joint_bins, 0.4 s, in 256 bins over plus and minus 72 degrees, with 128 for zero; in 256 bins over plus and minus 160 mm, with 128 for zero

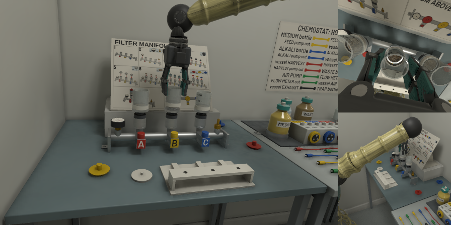R joints 129 39 43 99 118 69 -108, 768 -251 218, 0 0 -100, -49 -87 0, 53. Torso joints 615. Camera 227 265 362, 70 -65 -29, -66 -75 8

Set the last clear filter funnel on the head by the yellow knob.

128 128 128 128 128 128 128 102 128
